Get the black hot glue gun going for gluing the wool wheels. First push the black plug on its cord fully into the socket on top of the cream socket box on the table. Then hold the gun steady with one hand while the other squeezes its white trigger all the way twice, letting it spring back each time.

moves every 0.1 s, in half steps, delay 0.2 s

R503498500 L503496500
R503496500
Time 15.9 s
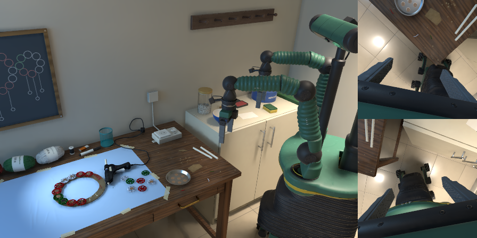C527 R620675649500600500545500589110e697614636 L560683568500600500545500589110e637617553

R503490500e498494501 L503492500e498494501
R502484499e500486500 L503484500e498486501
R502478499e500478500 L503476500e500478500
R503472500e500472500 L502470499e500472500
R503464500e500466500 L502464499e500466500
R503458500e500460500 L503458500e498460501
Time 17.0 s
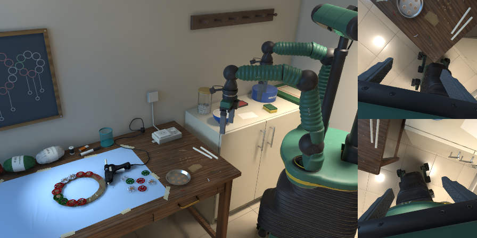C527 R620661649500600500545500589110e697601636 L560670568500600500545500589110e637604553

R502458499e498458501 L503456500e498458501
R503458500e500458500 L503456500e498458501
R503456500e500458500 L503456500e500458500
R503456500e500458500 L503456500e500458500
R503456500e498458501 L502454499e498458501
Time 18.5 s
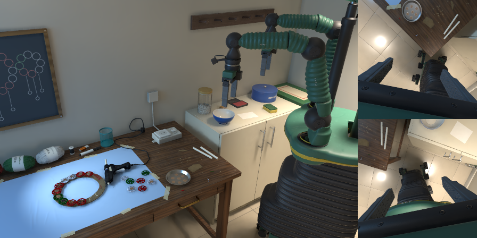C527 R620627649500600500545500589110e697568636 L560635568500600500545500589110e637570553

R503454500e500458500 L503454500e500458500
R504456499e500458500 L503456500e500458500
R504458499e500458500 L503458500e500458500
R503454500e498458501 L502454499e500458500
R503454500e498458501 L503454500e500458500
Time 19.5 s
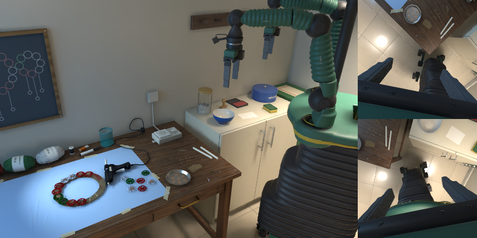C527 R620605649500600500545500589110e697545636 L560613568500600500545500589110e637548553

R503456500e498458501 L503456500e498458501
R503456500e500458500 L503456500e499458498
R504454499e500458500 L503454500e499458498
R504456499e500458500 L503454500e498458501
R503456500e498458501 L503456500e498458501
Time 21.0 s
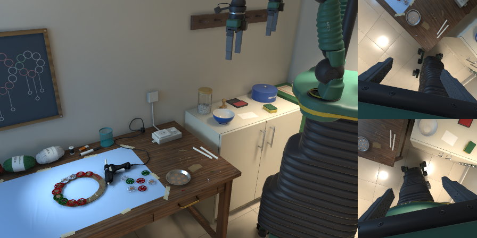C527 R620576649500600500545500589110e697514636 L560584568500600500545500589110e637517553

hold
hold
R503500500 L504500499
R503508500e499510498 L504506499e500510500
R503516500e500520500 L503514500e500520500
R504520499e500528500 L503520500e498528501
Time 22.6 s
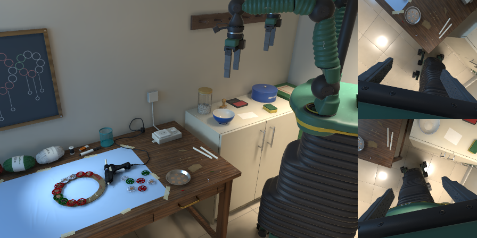C527 R620596649500600500545500589110e697533636 L560604568500600500545500589110e637535553

R503540500e498544501 L503540500e498544501
R503542500e500544500 L503542500e500544500
R503540500e499544498 L503538500e500544500
R503540500e500544500 L503538500e500544500
R504538499e498544501 L503538500e498544501
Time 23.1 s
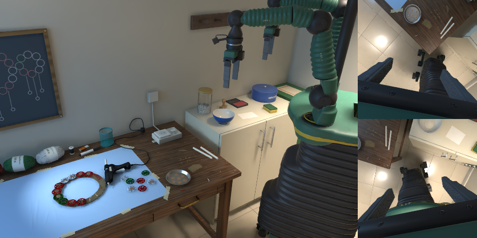C527 R620607649500600500545500589110e697545636 L560616569500600500545500589110e637547553

R504542499e500544500 L503542500e498544501
R503540500e500544500 L503540500e500544500
R503540500e498544501 L503538500e500544500
R503542500e498544501 L503540498e500544500
R503540500e498544501 L504540499e500544500
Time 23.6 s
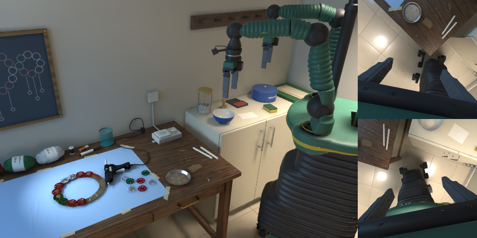C527 R620619649500600500545500589110e697556636 L560627569500600500545500589110e637559553

R503542500e498544501 L503542500e500544500
R503540500e500544500 L503540500e498544501
R503542500e499544498 L503542500e498544501
R503540500e500544500 L503540500e499544498
R503542500e498544501 L502540499e499544498
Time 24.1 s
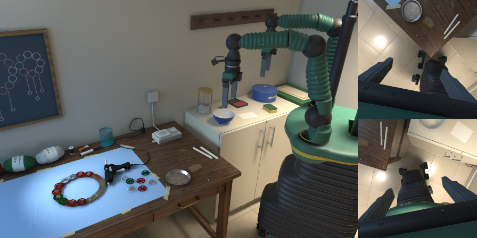C527 R620631649500600500545500589110e697568636 L560639568500600500545500589110e637570553

R502538499e498544501 L502538499e498544501
R502540499e500544500 L503540500e498544501
R503540500e500544500 L504540502e500544500
R503542500e500544500 L503540500e500544500
R504542499e500544500 L503542500e498544501
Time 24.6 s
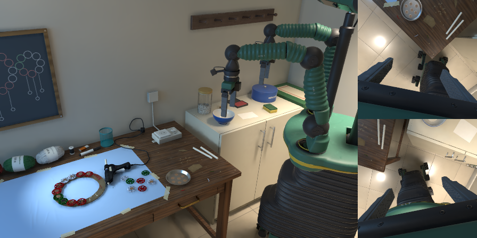C527 R620642649500600500545500589110e697579636 L560650568500600500545500589110e637582553

R504542499e500544500 L503540500e498544501
R503540500e500544500 L503540500e500544500
R503540500e498544501 L502540499e500544500
R503540500e498544501 L502540499e500544500
R503540500e498544501 L503540500e500544500
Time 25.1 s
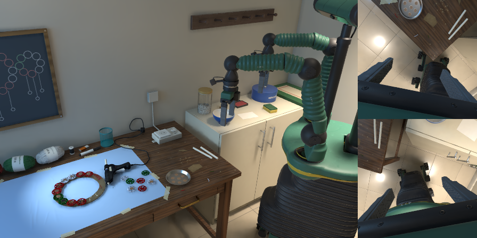C527 R620654649500600500545500589110e697591636 L560662569500600500545500589110e637593553

R503542500e497544500 L503542500e500544500
R502542499e499544498 L503540500e500544500
R503536500e498544501 L503536500e498544501
R503530500e498544501 L503530500e498544501
R503524500e498536501 L503522500e498536501
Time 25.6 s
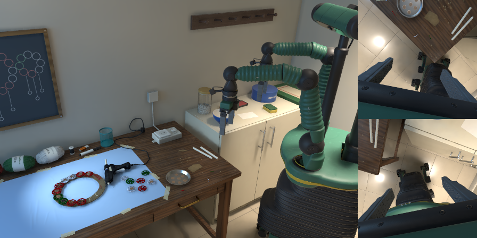C527 R620665649500600500545500589110e697603636 L560673568500600500545500589110e637605553

R503516500e498522501 L502514499e499522498
R502508499e498510501 L502508499e499510498
Re497504500 L503504500e498504501
hold
hold
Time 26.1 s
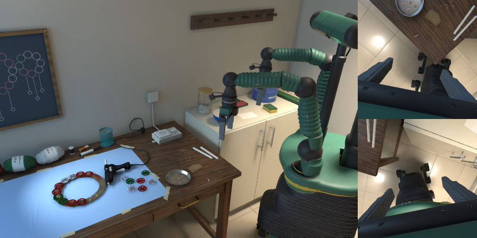C527 R620671649500600500545500589110e697610636 L560679568500600500545500589110e637613553

R503500500
hold
hold
B500503501
B501509504
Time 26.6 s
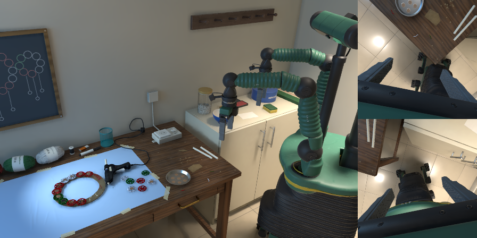C527 R620671649500600500545500589110e697610636 L560680569500600500545500589110e637613553

B503519509
B504529513
B504537516
B505544520
B506551524
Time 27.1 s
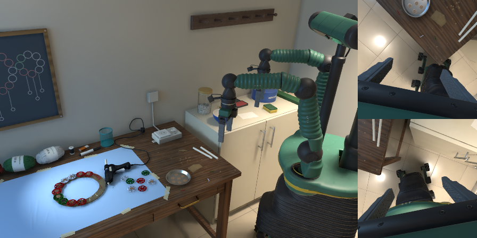C527 R615672642500600499543501590110e691610630 L557679560500600499543501590110e633613545

B506557526
B507561528
B507564530
B507567530
B507567530
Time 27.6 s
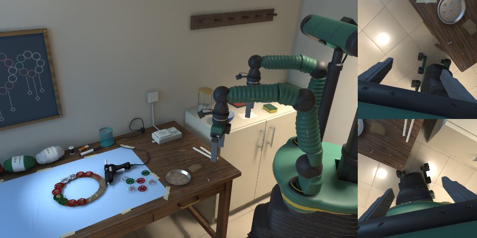C527 R594671608500600500534500594110e671610605 L544679522500600500534500594110e622613515

B507566531
B507564530
B507561527
B506556525
B506550523
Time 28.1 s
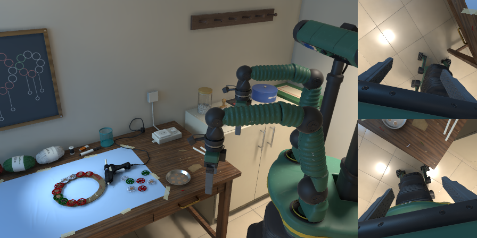C527 R573671564500600500523500597110e651610570 L533680473500600500523500597110e612613475

B505542520
B504534516
R504498509 B503526512
B502517508
B501508504
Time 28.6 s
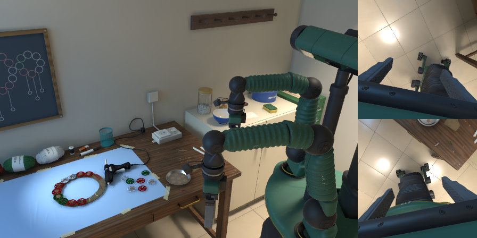C527 R561671532500600501515499599110e638610545 L529680437500600501515499599110e607613447

B504502501
B511500500
B521500500
B530500500
B538501500
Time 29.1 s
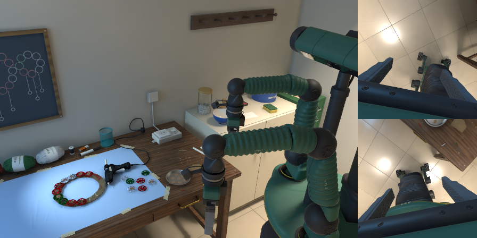C527 R558671527500600500513500599110e634610541 L528679432500600500513500599110e605613442

B546501500
B553501500
B558501500
B562501500
B565501500
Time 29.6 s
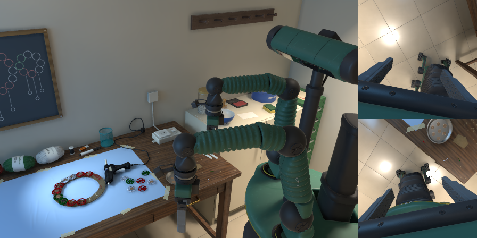C527 R535671529500600500513500599110e611610543 L505679434500600500513500599110e582613445

B567501501
B568502501
B567502500
B564501500
L504496499 B560501500
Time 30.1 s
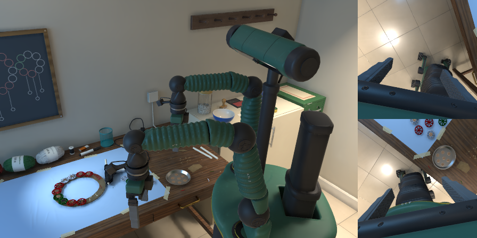C527 R499671533500600500513500599110e575610547 L469680438500600500513500599110e546613448

B556501500
B550501501
B542501501
B534501500
B526501500
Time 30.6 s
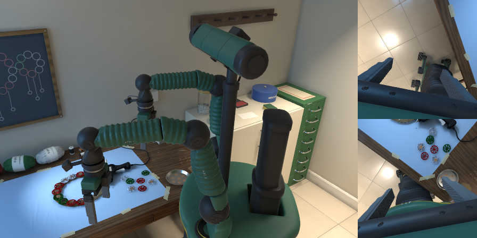C527 R466672537500600500513500599110e543610551 L436680441500600500513500599110e514613452

B517500500
B508500500
hold
hold
hold
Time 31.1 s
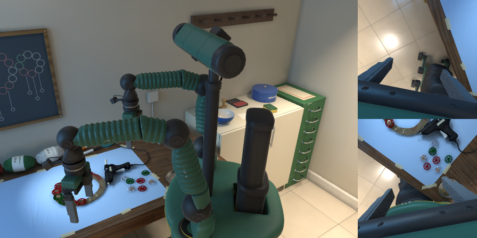C527 R453672538500600500513500599110e531610552 L424680443501600500513500599110e502613453

hold
R499508523500500503460
R502516548499500506500
R505524573501498509500
R505530590501498512500
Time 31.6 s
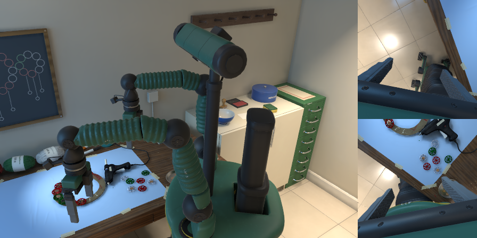C527 R454672539499600500513500599109e531610552 L424680442500600500513500599110e502613453

R503536598501498512500
R503538601501498512500
R503536601502498513500
R503536601502498513500
R504536600504500512500
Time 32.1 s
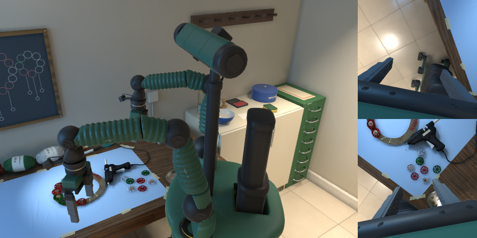C527 R454681562491600500511501599070e538610553 L424680443500600500513500599110e502613453

R503536601504500512500
R503536601504498512500
R503536601502498513500
R503538601502498513500
R503536601502498513500
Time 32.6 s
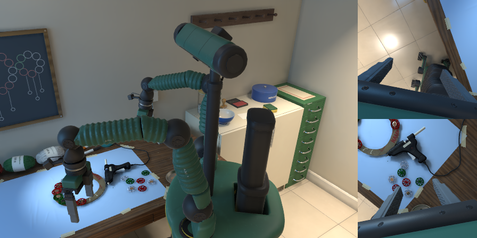C527 R454692588480598501509501600070e538610555 L424680443500600500513500599110e502613453

R501536602504500512500
R500536600504500512500
R502536599502498513500
R501536602503498515500
R501536602503500515500
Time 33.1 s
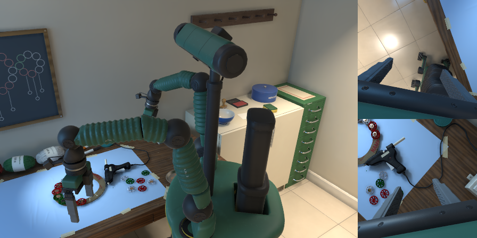C527 R455702615469595501508502600070e526611560 L424680443500600500513500599110e502613453

R501536602502500513500
R500536600502498513500
R502536599502498513500
R502536599503498515500
R499536599503498515500
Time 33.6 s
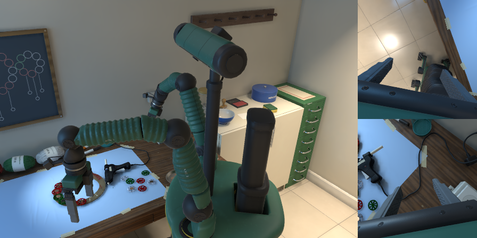C527 R455712641459591501506502600070e510617575 L424680443500600500513500599110e502613453

R499536599502500513500
R499534599502500513500
R499532596503500515500
R500530586502498513500
R499524567503498510500
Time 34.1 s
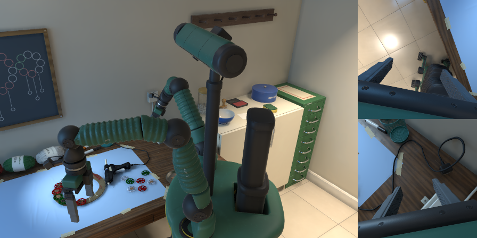C527 R456723668449586501504501600070e503631597 L424680443500600500513500599110e502613453

R498514546503500508500
R498504521
hold
R499496498
hold
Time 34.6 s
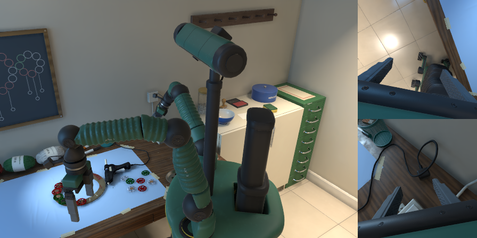C527 R456729684443582501503500600070e505644610 L424679443500600500513500599110e502613453

hold
hold
R500494497
R500492497
hold
hold
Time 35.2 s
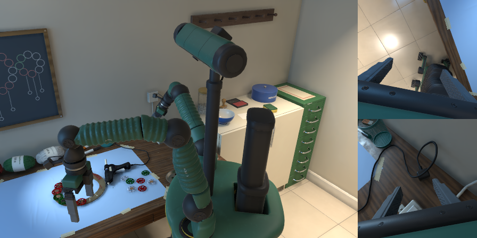C527 R455729684443582502503500600070e505644610 L424679443500600500513500599110e502613453

hold
R495510503500496500484
R488526511500492500500
R484536516500490500500
R484538516500490500500
R483538517502490499500
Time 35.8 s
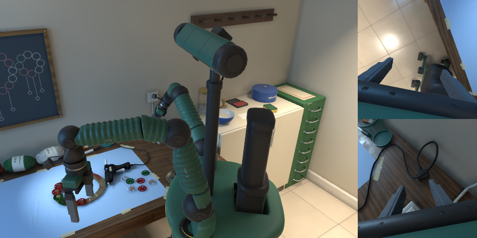C527 R454731685443582500500500600054e504647613 L424680443500600500513500599110e502613453

R482534516502490499500
R481526511502492499500
R479516505
R477506499501498502500
R476500497
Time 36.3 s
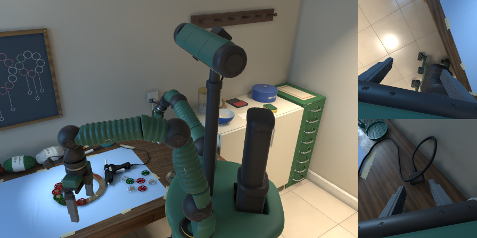C527 R449742689445583495491500600054e503662620 L424679443500600500513500599110e502613453

R478498496
R479498495
R486496498
hold
R500496497
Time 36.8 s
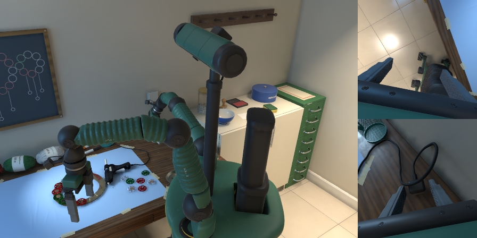C527 R443743689445583494490500599054e501665620 L424679443500600500513500599110e502613453

R500496497500500500460
R500496497500500500460
R502496499500500500460
R502496499500500500490
R502496499500500500490
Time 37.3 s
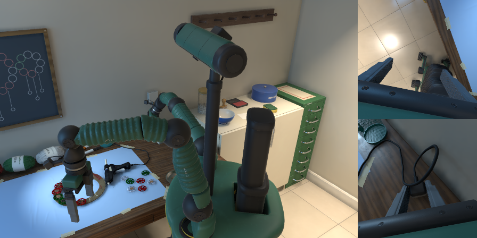C527 R442743689445583494490500599036e501666620 L424679443500600500513500599110e502613453

R500496497500500500490
hold
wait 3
R518476494
R535454490e504456485
R550428484
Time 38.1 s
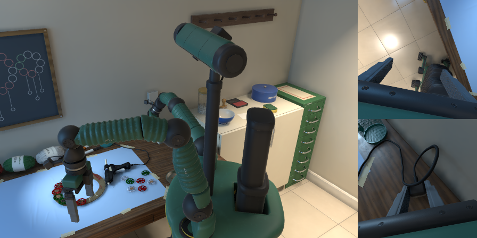C527 R442743689445583494490500599035e501666620 L424679443500600500513500599110e502613453

R559416480500502500500
R564420479500512500500
R560436477500522500500
R545462478499532498500
R532484482499536498500
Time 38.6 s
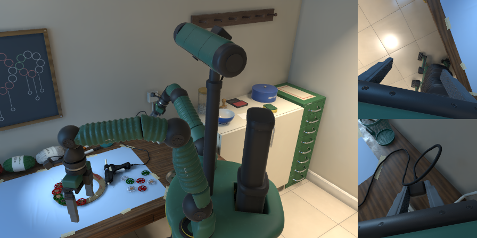C527 R454727686444583497494499600035e504648614 L424680443500600500513500599110e502612453

R522494487500538500500
R524496488500538500500
R525496487500540500500
R524494485500540500500
R523494484500538500500
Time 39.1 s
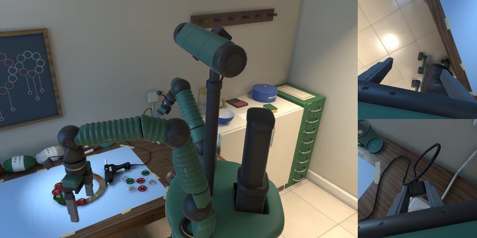C527 R463723682445582515526500597035e506633601 L424680443500600500513500599110e502613453

R524494485500538500500e496476459
R524496485500538500500
R526496484500538500500
R526494484500538500500
R526494484500538500500
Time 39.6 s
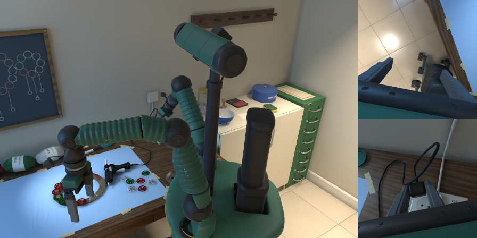C527 R469723679454582533558500581035e507625590 L424680443500600500513500599110e502613453

R524496485500538500500
R522502487500534500500
R516516491500522500500
R508530494500510500500
R503524498
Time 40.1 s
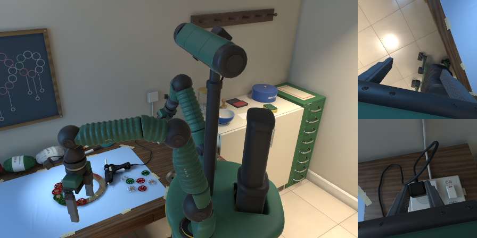C527 R475723675467582547582500557035e507620581 L424679443500600500513500599110e502613453

hold
hold
hold
hold
R503498500504500502500
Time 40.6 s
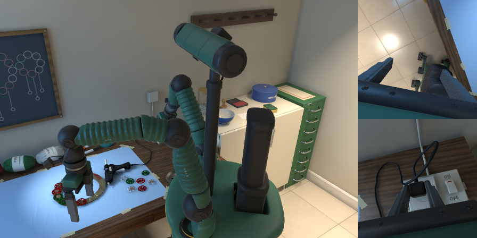C527 R476728675470582548585500553035e506621582 L424679443500600500513500599110e502613453

R506502501508500504500
R507504500510500507500
R509506499509500506500
R509506499509500506500
R507508500508500504500
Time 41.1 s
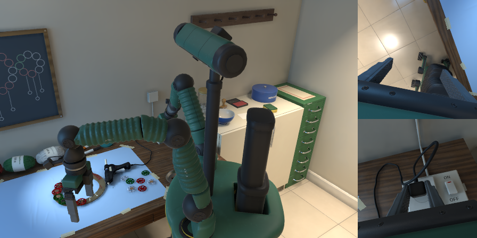C527 R476729675467579552585500553035e510621584 L424680443500600500513500599110e502613453

R504510499505500504500
R503512500e490508510
R503514500e491508511
R502514499502500499500e489510508
Re491506504
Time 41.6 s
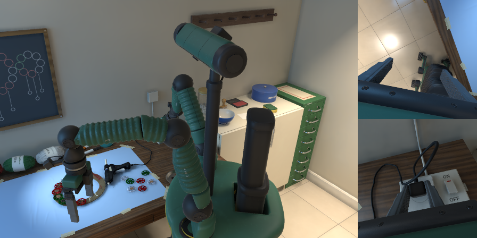C527 R477732675465575556585500553035e508622586 L424680443500600500513500599110e502613453

R502506499
hold
hold
R502520499
R502534499
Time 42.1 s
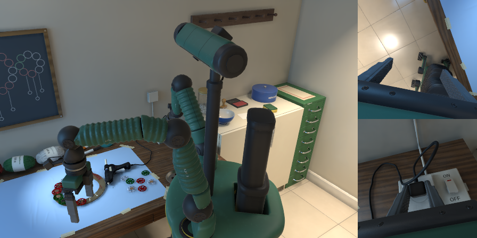C527 R477733675465574557585500553035e507623587 L424680443500600500513500599110e502613453

R502540499
R502548499
R502550499
hold
hold
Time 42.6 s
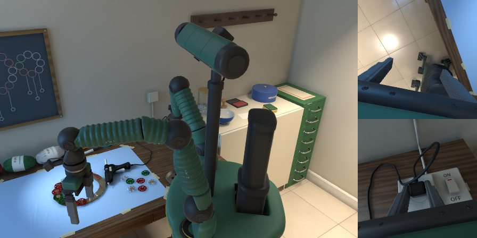C527 R477735676463572559585499553035e503625588 L425680441500600501513499599110e501612453

hold
hold
R503522498
R503510498
R503500498
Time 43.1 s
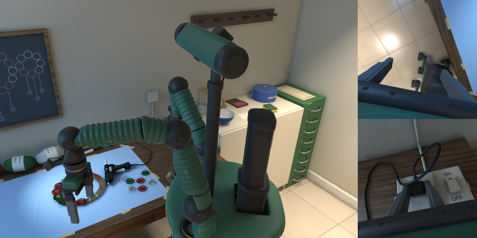C527 R477737676464573558585499553035e502626589 L424680442500600500513500599110e501613453

R505490497
R505488497
hold
hold
R503492498500500500521 L502508516501506502460
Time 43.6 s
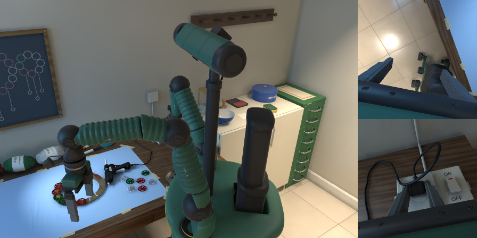C527 R477737676465575556585500553035e505625588 L424679443500600500513500599110e502613453

R502494499 L499518540502512503500
R502496499 L497524558502518503500
R502496496 L496528567504520502500
R506478488 L494530571505520504500
R511454475500498500526 L494528568503520505500
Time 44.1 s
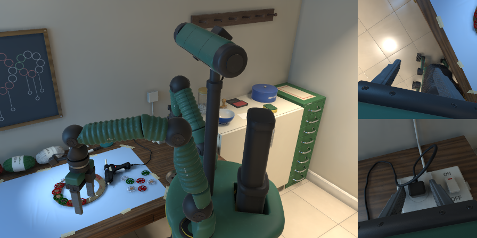C527 R478737676465575556585500553056e505625588 L423684452499600501522499597070e502612454

R512434455500494500500 L497528568503520505500
R504428440499486498500 L497528568505520504500
R485452434498474494500 L495530569505522504500
R465482434497466492500 L494530568505522504500
R454500435497462492500 L494528571503520505500
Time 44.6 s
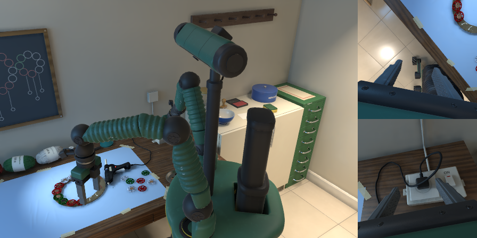C527 R479723666462575554581499559082e515616578 L422692471496600505540497592070e501613457

R451504434497462492500 L495528572503520505500
R454504435497462492500 L496528571505520504500
R454502435498462494500 L495528569505520504500
R454502435498460494500 L494528568503520505500
R455502436497460492500 L494528571503520505500
